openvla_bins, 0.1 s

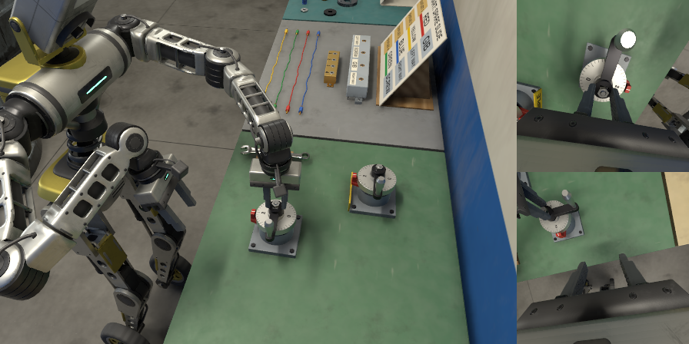R -157 87 922, 41 70 58, -23 70 -68, 58. L 42 73 1041, 4 70 71, -99 -8 13, 27. Base. Camera 1780, -4 -70 -71

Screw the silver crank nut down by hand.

128 128 128 128 128 128 134 128 128 128 126 100 100 63 128 128 128
